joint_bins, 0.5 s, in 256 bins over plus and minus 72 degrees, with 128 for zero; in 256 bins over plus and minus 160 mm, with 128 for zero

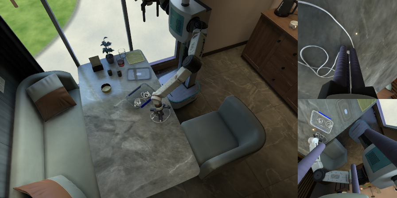R joints 146 17 81 88 99 124 -152, 427 37 1438, 0 0 -100, 0 -100 0, 116. L joints 92 46 37 74 -84 -58 47, 627 532 765, 6 38 -92, 13 91 39, 12. Torso joints 834. Camera 1035 1133 2218, -25 -49 -84, -86 51 -5

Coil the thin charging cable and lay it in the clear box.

128 128 128 129 128 128 129 255 123 122 131 115 150 113 152 25 129
